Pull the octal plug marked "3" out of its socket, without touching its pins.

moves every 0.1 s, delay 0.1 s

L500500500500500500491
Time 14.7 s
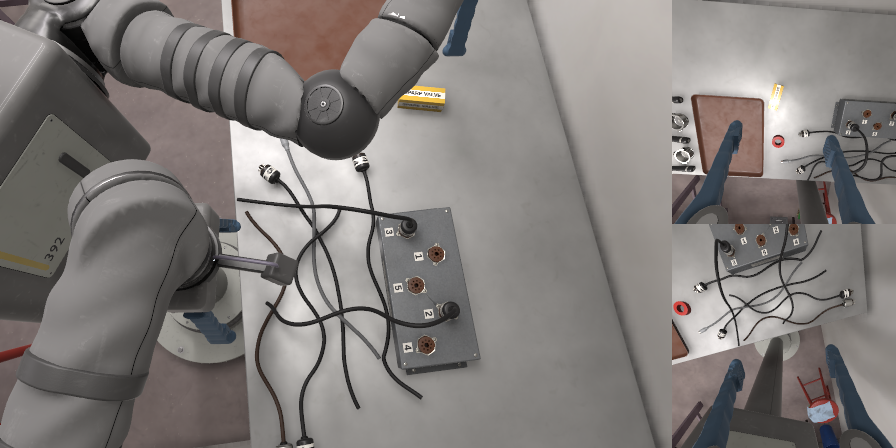C574 R467642271500600501503501400124e440584193 L546648378500600500503500400124e502612314

L500503497499499503500
L501507492498496507481
L502514483497494512500e501494504
L503522473496493515472e499491502
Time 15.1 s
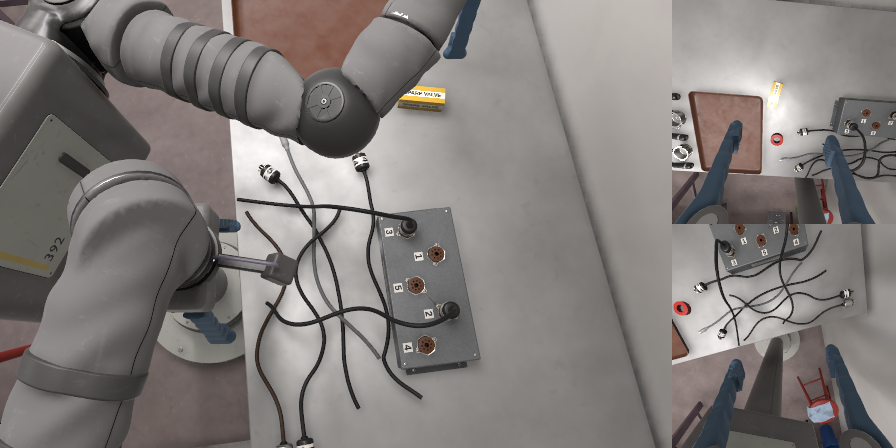C574 R467642271500600501503501400124e440584193 L547649376494600498506499400111e502611315

L504530463495492516500e498493498
L504536454495492517490e497497496
L504541448495492517500e498500496
L504544445495492517491e499500499
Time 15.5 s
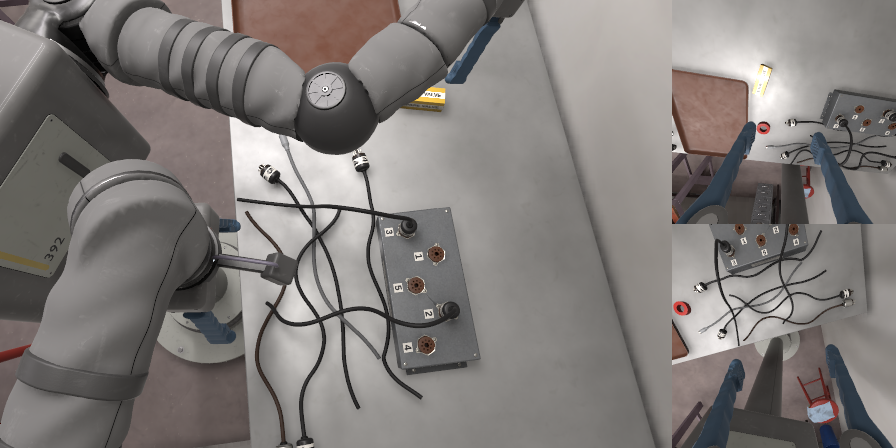C574 R467642271500600501503501400124e440584193 L548660363476597492515495401086e502610314

L503546444495492517500e501503502
L503546444495492516491e504505506
L502546444495492516500e506510510
L500545443495491516490e508514513
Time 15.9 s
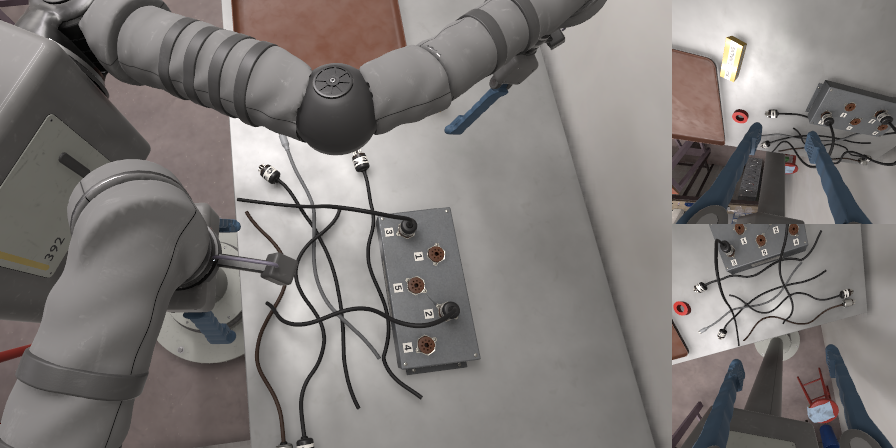C574 R467642271500600501503501400124e440584193 L549675346459590484525494403068e503611316

L498546444495491516500e509519516
L496546444494491516500e510526517
L492547445494491516500e509533517
L488547446494491516500e508536517
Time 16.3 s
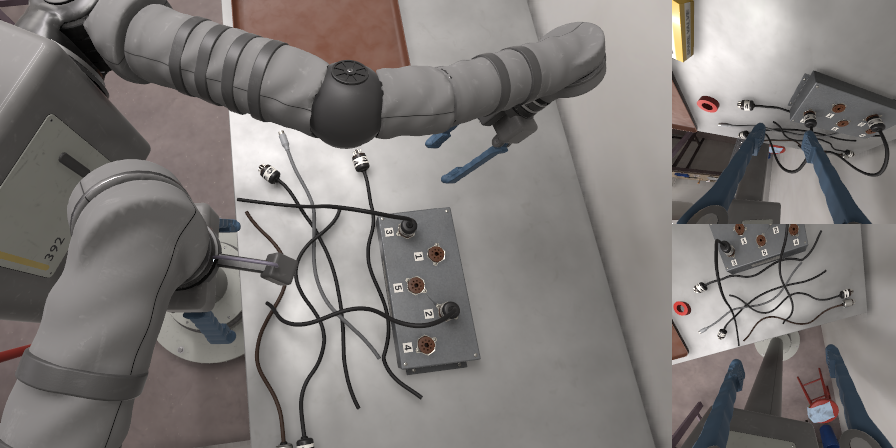C574 R467642271500600501503501400124e440584193 L548689328445580475535495406058e506619321

L484544451494491516500
L480539458494491516500
L479531467494491517500
L478525475495491517500
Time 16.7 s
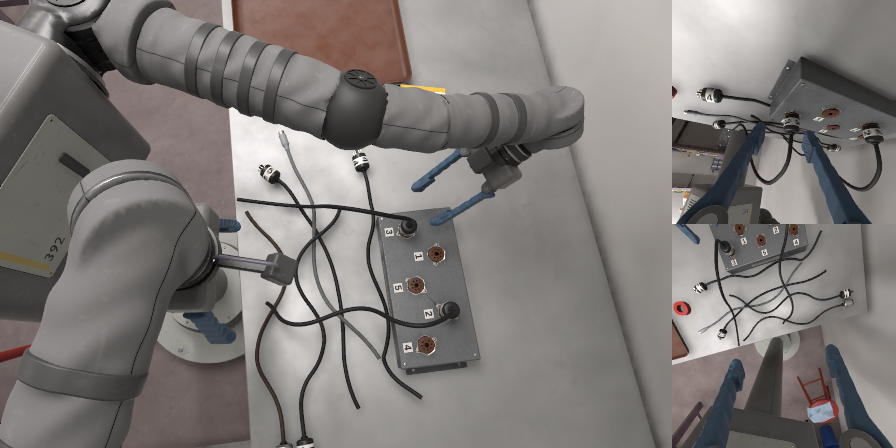C574 R467642271500600501503501400124e440584193 L543702314435567465544497410058e507631326

L481519482495492515500
L485513488496493513500
L489509492497495509500
L493505496
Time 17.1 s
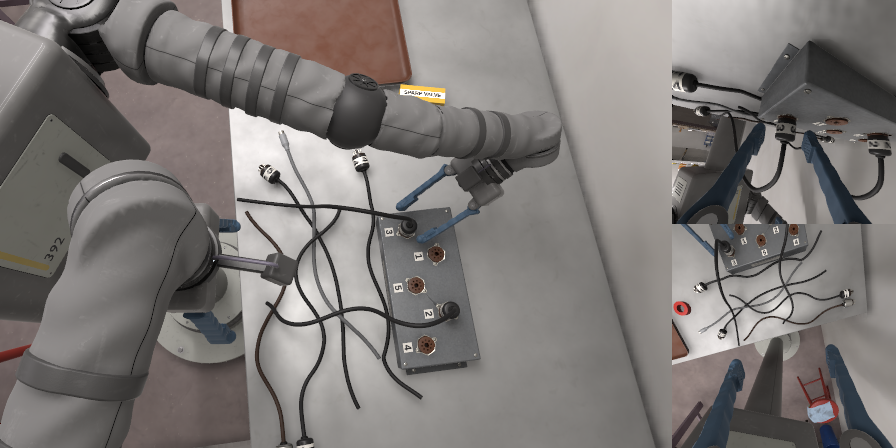C574 R467642271500600501503501400124e440584193 L537707309428555457551500414058e508638330

L495503497
L498502498499499501500
L499501499
hold
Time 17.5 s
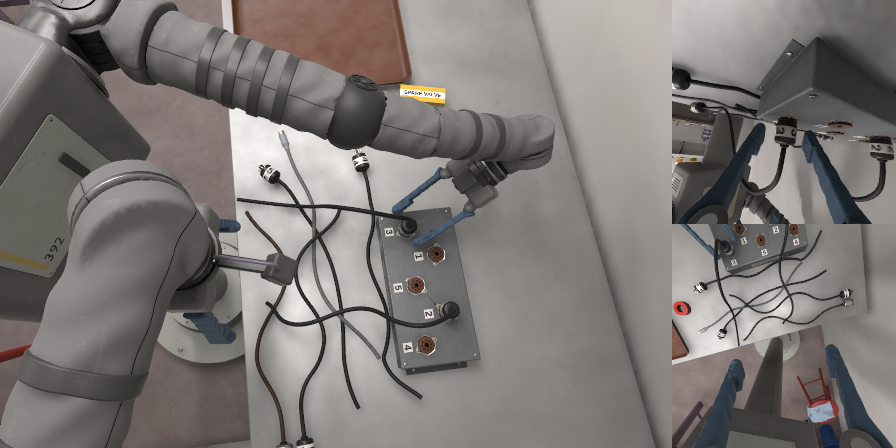C574 R467642271500600501503501400124e440584193 L536708308428553456552500415058e508639330

hold
L500500500500500500484
L502502500
L504504500500500500460
hold
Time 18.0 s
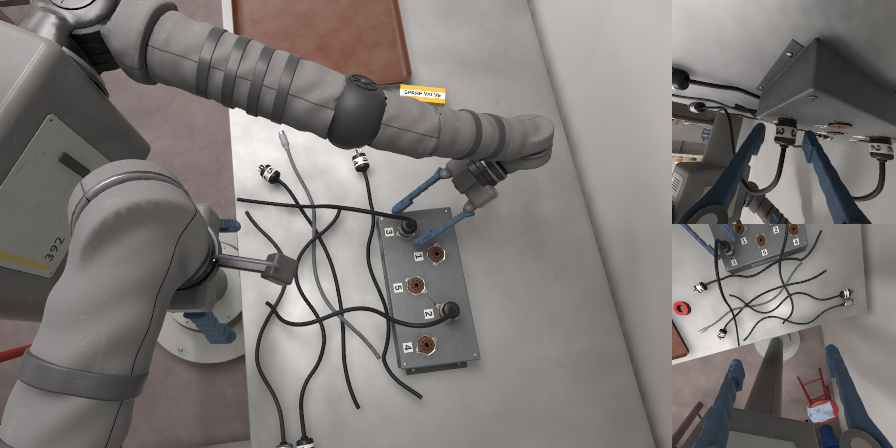C574 R467642271500600501503501400124e440584193 L537708308428553456552500415051e508640331

hold
hold
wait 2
L501501500
L500499500
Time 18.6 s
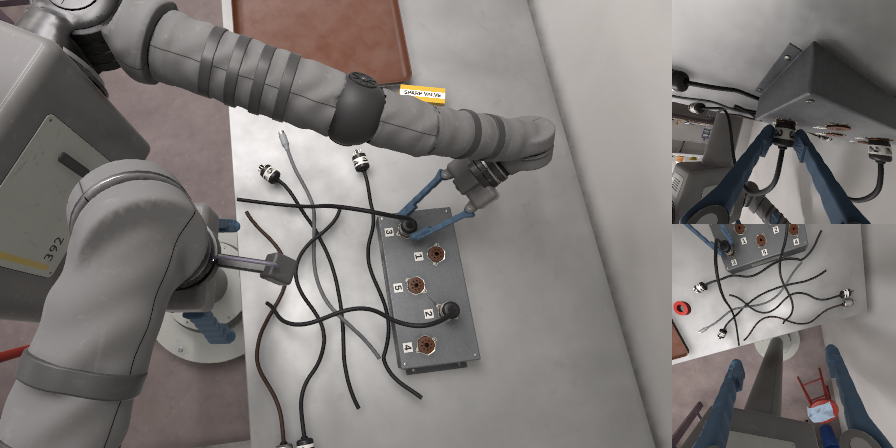C574 R467642271500600501503501400124e440584193 L537709308428553456552500415030e508641332

L500497500500500499500
L501494500
L501492500
L502489500
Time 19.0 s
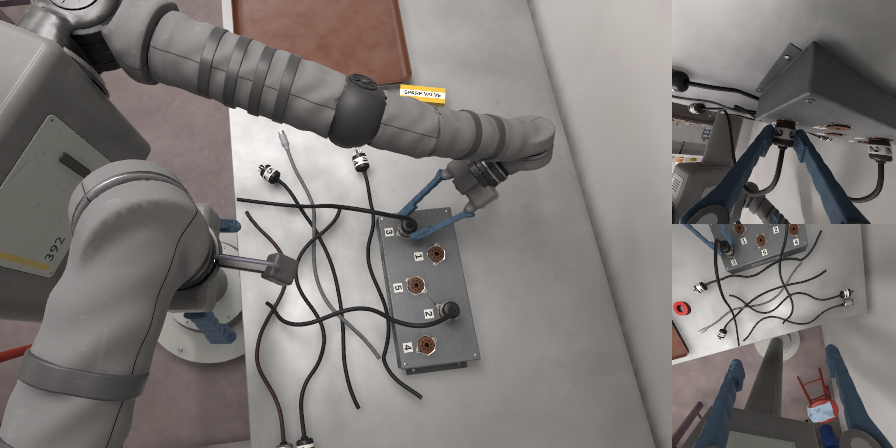C574 R467642271500600501503501400124e440584193 L537709308428553456552500415030e508640330

L502485500
L502483500
L502482500
L502484500
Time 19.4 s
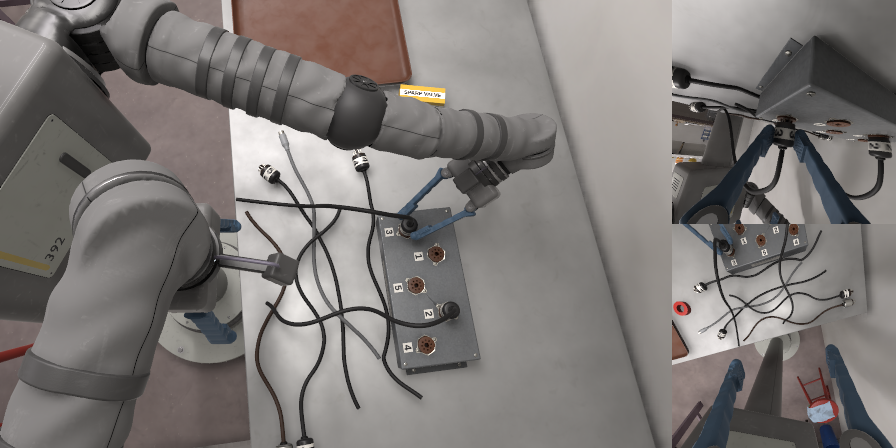C574 R467642271500600501503501400124e440584193 L537705308428554456552500415030e508636330

L500491500
hold
hold
hold
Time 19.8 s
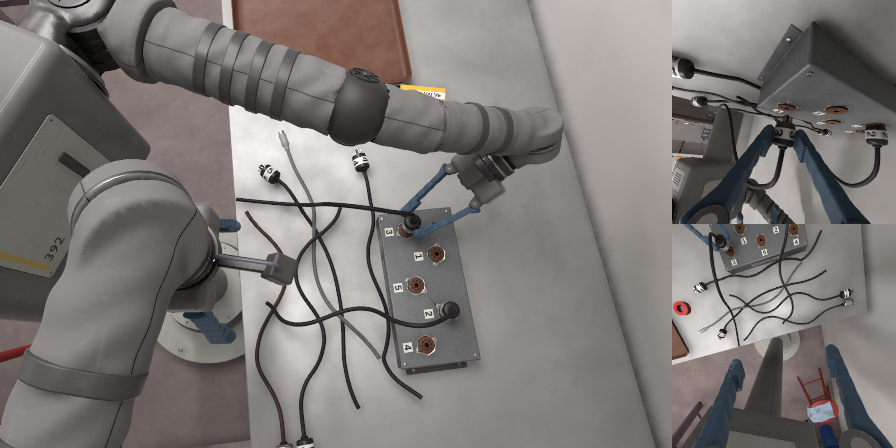C574 R467642271500600501503501400124e440584193 L537702308428554456552499415030e508634329

hold
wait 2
L503498503500502495500
L508497506500505490500e498486491
L514496510500508485500
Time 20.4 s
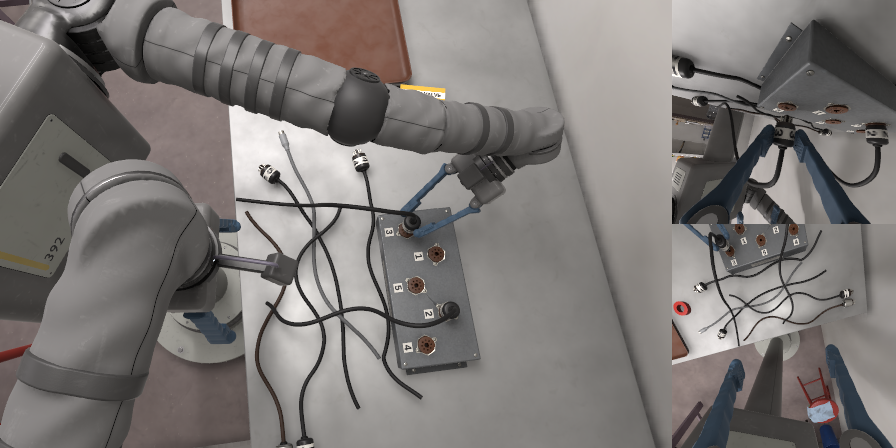C574 R467642271500600501503501400124e440584193 L538702308429555456551498414030e508632328

L519497513501511481500
L522498515500512479500
L523499516500513478500
L524500517500512477500
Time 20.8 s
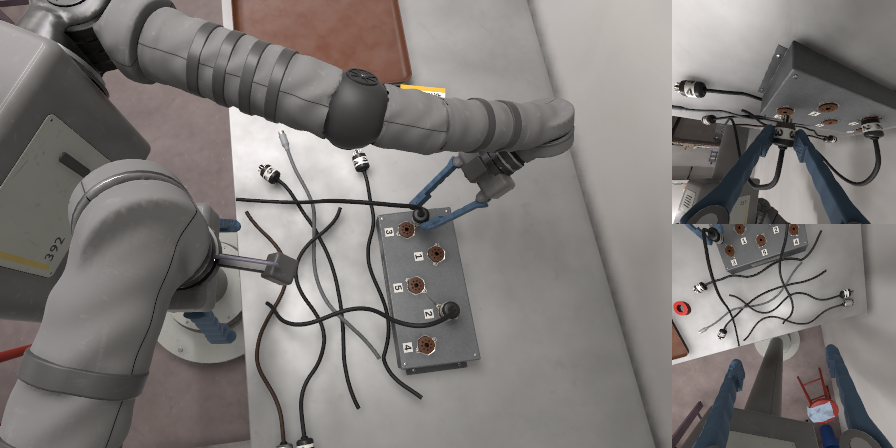C574 R467642271500600501503501400124e440584193 L543701312437568464540489409030e507627324

L524501517500512477500
L523503516500512477500
L523503516500513477500e491485481
L524504516501513478500
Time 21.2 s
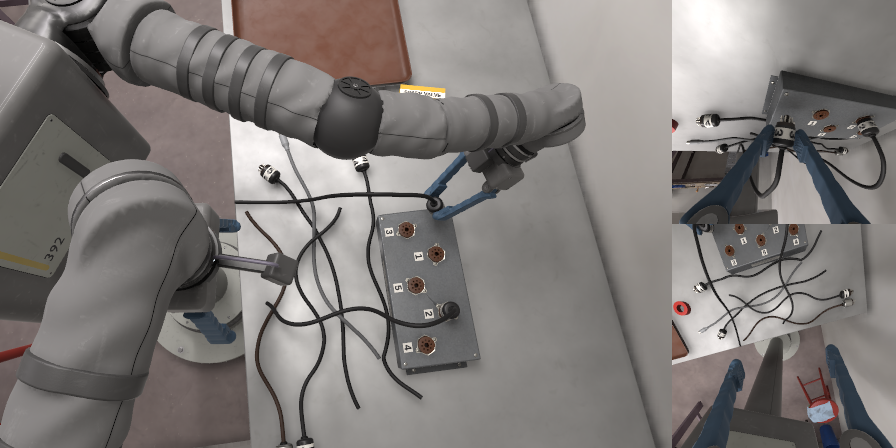C574 R467642271500600501503501400124e440584193 L551702317451582471524481405030e504623317

L524505517501512478500
L523507516501512478500
L523507516500512477500
L522508515500512477500
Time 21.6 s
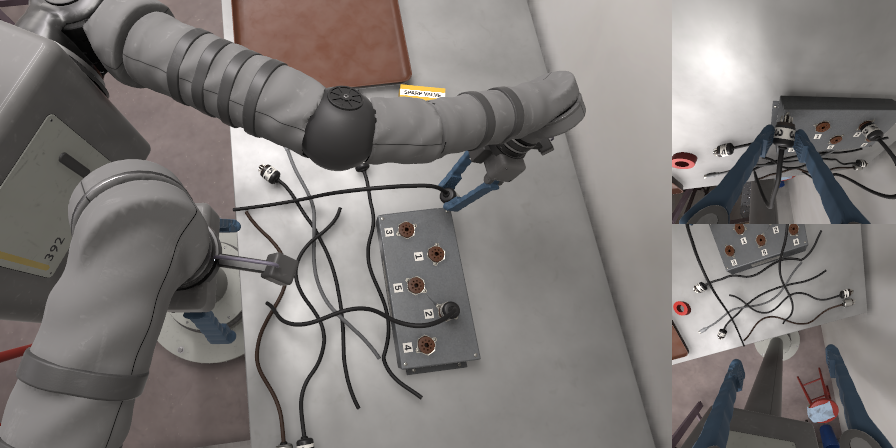C574 R467642271500600501503501400124e440584193 L558704323469592477506477403030e502620312

L523509516500512477500
L522511516500512477500
L521513515500512477500e491498486
L520514515501512477500e492499487
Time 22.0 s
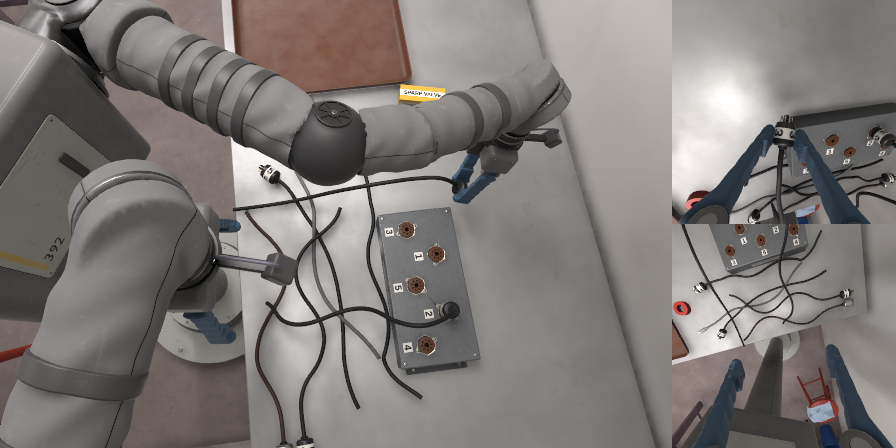C574 R467642271500600501503501400124e440584193 L565707327489597479487478403030e499619307

L520515514501512477500
L519517513501512477500
L517519512500512478500
L515521511500512478500
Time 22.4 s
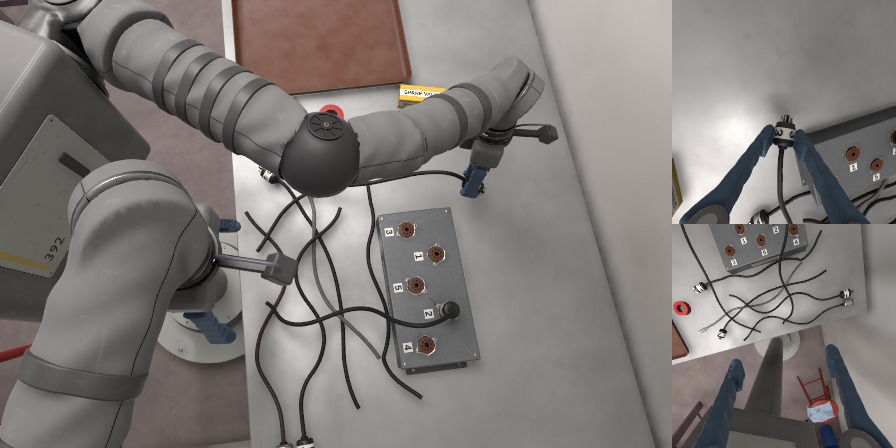C574 R467642271500600501503501400124e440584193 L571712332511597479469483406030e497620304

L513522509500512478500
L510522507500512478500
L507521505500511479500
L504518504500509482500
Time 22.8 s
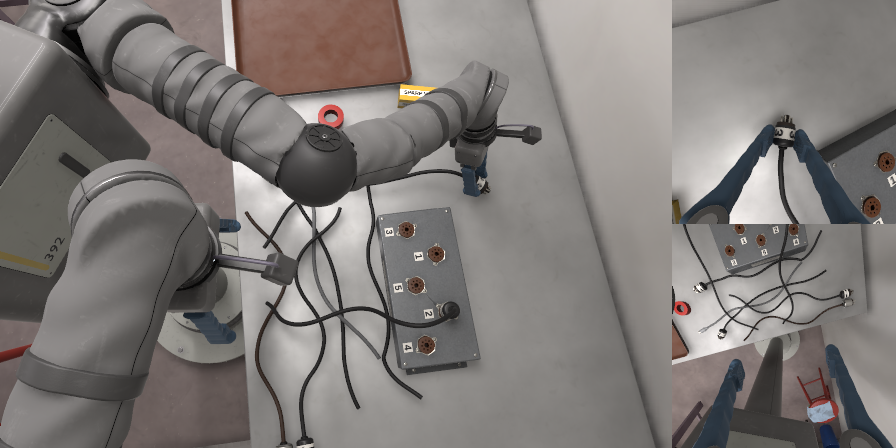C574 R467642271500600501503501400124e440584193 L575719334530592476454492412030e496624303

L503515503500507486500
L502510502501504491500
L501508501
hold
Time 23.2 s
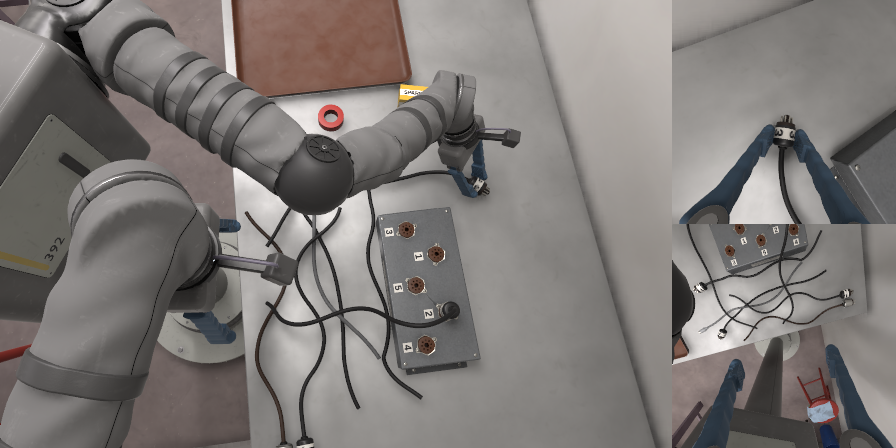C574 R467642271500600501503501400124e440584193 L576723335542587474447500415030e495628302

hold
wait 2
L500501500500500500540
L500501500500500500540
L500501500500500500540
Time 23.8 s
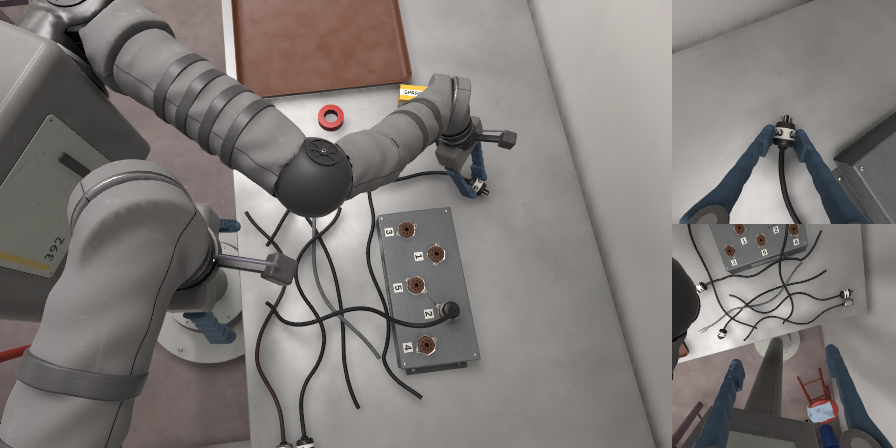C574 R467642271500600501503501400124e440584193 L576724335543587474447501415030e495628302

L500501500500500500540
L500500500500500500540
L500500500500500500520
hold
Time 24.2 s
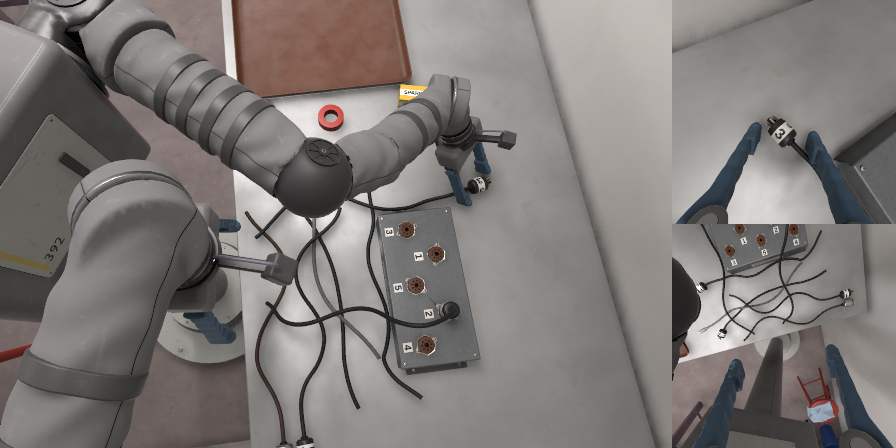C574 R467642271500600501503501400124e440584193 L576724335543587474447501415070e495628302

hold
hold
hold
L499496500
L498490501
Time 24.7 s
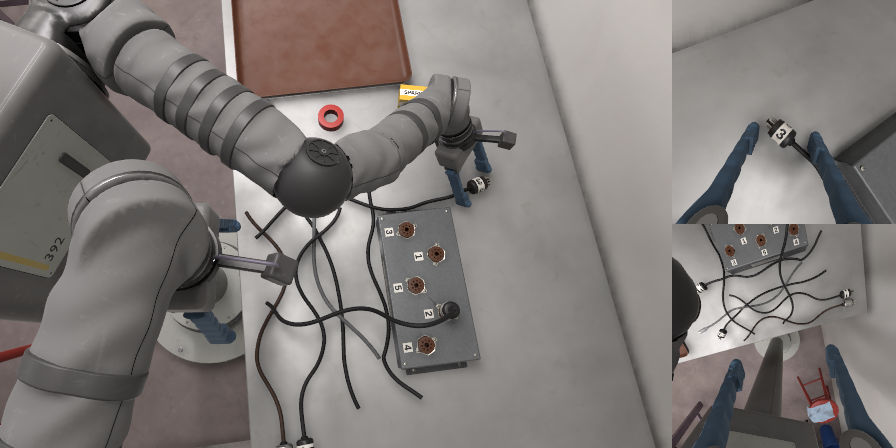C574 R467642271500600501503501400124e440584193 L576724335543587474447501415077e495628301

L496478502e499482498
L494464504
L493451505
L493441504
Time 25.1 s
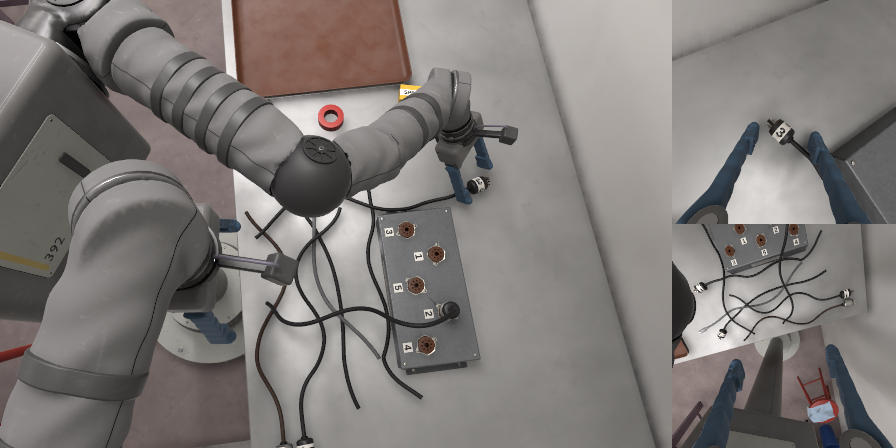C574 R467642271500600501503501400124e440584193 L575717336543587474447501415077e494621300

L494442503
L496449502e494465498
L497464502
hold
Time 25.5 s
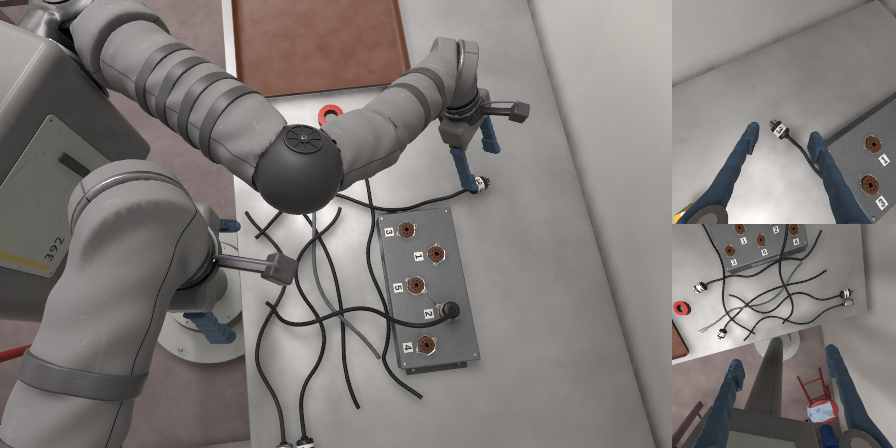C574 R467642271500600501503501400124e440584193 L573699337543586474447501415077e491610298

L499491500
hold
hold
hold
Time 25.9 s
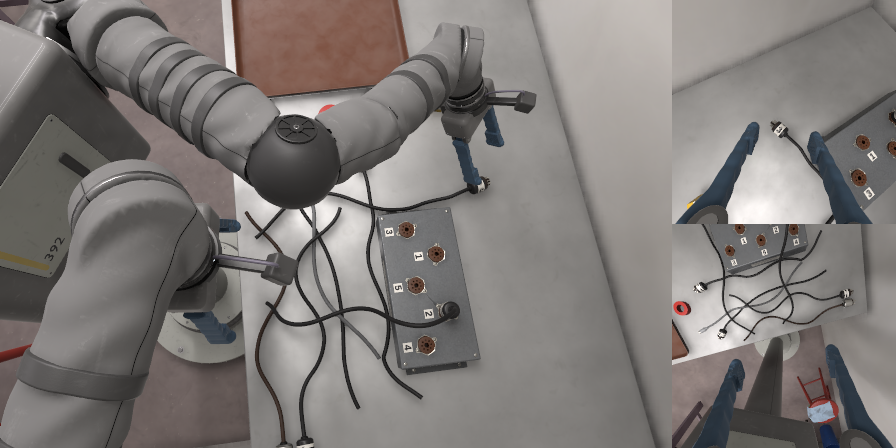C574 R467642271500600501503501400124e440584193 L573696337543587474447501415077e491609298

hold
hold
hold
hold
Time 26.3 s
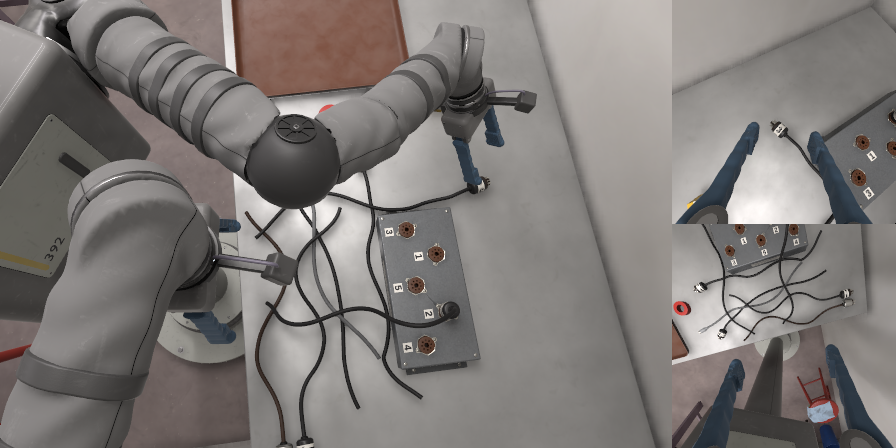C574 R467642271500600501503501400124e440584193 L573696337543587474447501415077e491609298

hold
hold
hold
hold
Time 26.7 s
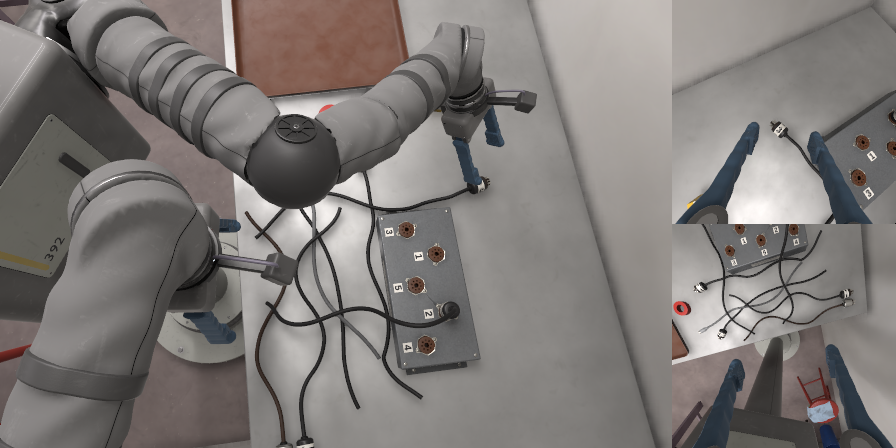C574 R467642271500600501503501400124e440584193 L573696337543587474447501415077e491609298

done
